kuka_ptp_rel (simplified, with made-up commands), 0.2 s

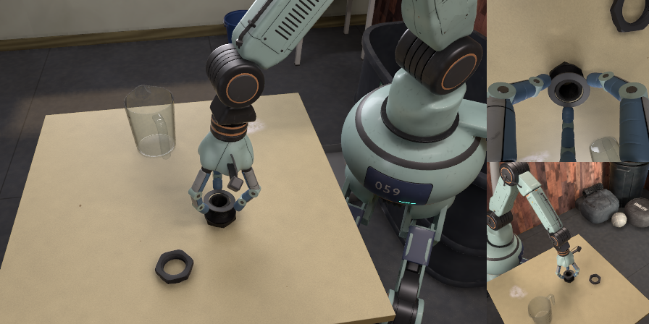R joints 38 16 115 12 34 38, 346 -284 826, 9 -9 -99, 9 -99 10, 55, tips 0 -34 146, 32 18 146, -32 18 146. Torso joints 145. Camera 848 2 1429, -67 -32 -67, -43 90 -1

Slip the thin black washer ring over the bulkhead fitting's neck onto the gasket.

PTP_REL {A1 -0.08, A2 0.29, A3 -0.12, A4 0.01, A5 -0.18, A6 0.05}
GRIP(40.8)
